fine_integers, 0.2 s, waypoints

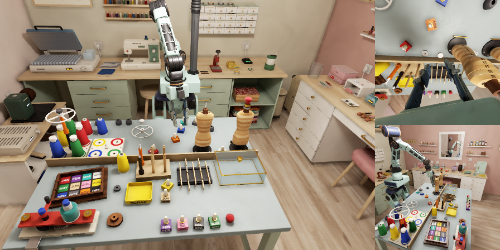R 566 -3 1053, 24 9 -97, -33 94 1, 44. Base. Camera 1508 -73 1683, -82 9 -57, 9 100 3
56603,-260,105264,-4800,28458,710,4387,0,0,0

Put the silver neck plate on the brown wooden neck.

58209,-2166,100872,-3318,28623,395,4387,3,-1,0
